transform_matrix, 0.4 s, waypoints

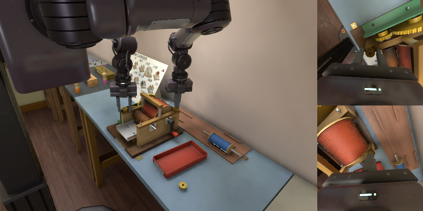R 515 -70 1016, -1 0 -100, 89 -46 -1, 0. L 317 63 998, -1 0 -100, 88 -48 -1, 37. Base. Camera -41 -611 1444, 55 67 -49, 78 -62 4
right matrix: 0.463 0.886 -0.007 0.515 0.886 -0.463 0.003 -0.070 0.000 -0.008 -1.000 1.016; gripper: 0.000
left matrix: 0.483 0.875 -0.006 0.317 0.875 -0.483 0.002 0.063 -0.001 -0.006 -1.000 0.998; gripper: 0.037
base: 0.000 0.000 0.000

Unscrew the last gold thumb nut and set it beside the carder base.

right matrix: 0.981 0.196 -0.003 0.515 0.196 -0.981 0.000 -0.070 -0.003 -0.001 -1.000 1.017
left matrix: 0.977 0.215 -0.005 0.316 0.215 -0.977 0.006 0.063 -0.004 -0.007 -1.000 0.998
